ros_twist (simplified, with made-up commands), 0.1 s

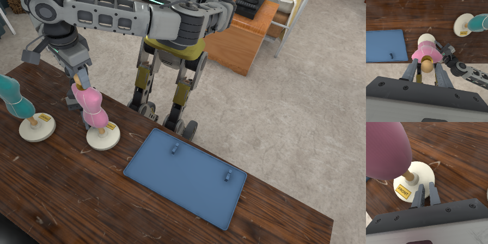R 503 -68 36, 51 46 -73, 68 -73 0, 13. L 505 -14 321, 0 0 -100, -30 -95 0, 46. Base. Camera 794 389 794, -52 -17 -84, -43 90 8

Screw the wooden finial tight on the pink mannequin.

right_twist: {linear: {x: 0.000, y: 0.000, z: 0.000}, angular: {x: 0.00, y: 0.00, z: 0.00}}
right_gripper: {position: 0.013}
left_twist: {linear: {x: 0.001, y: 0.000, z: 0.000}, angular: {x: 0.04, y: 0.07, z: 2.15}}
left_gripper: {position: 0.046}
cmd_vel: {linear: {x: 0.000, y: 0.000}, angular: {z: 0.00}}
